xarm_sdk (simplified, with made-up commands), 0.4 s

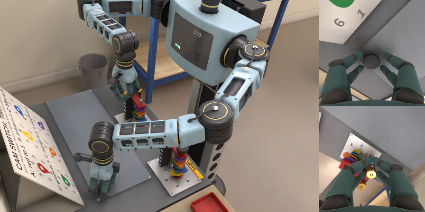R 352 -61 140, 0 0 -100, 48 -88 0, 0, tips 19 -6 132, 19 7 132, -19 18 131, -19 -21 131. L 573 173 29, 0 0 -100, -76 -65 0, 38, tips 19 27 131, 19 -27 131, -19 -28 131, -19 28 131. Camera 853 699 887, -50 -56 -65, -79 60 9
right.set_servo_cartesian([351.9, -60.8, 140.5, 179.8, 0.1, 28.5])
right.set_gripper_position(0)
right.move_thumb(18.7, -6.5, 131.6)
right.move_index(18.6, 7.1, 131.6)
right.move_middle(-18.6, 17.8, 131.5)
right.move_ring(-18.6, -20.7, 131.2)
left.set_servo_cartesian([573.2, 172.7, 29.0, -179.9, -0.2, -49.8])
left.set_gripper_position(288)
left.move_thumb(18.6, 27.1, 130.7)
left.move_index(18.6, -27.0, 131.1)
left.move_middle(-18.6, -27.5, 131.0)
left.move_ring(-18.6, 27.6, 130.9)

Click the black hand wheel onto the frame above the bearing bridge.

right.set_servo_cartesian([353.9, -67.8, 140.5, 180.0, 0.0, 7.2])
right.set_gripper_position(3)
right.move_thumb(18.7, 13.7, 118.4)
right.move_index(18.6, -24.1, 109.5)
right.move_middle(-18.6, -17.3, 111.0)
right.move_ring(-18.6, 14.5, 112.7)
left.move_index(18.6, -26.4, 131.2)
left.move_middle(-18.6, -27.7, 130.9)
left.move_ring(-18.6, 27.4, 131.0)
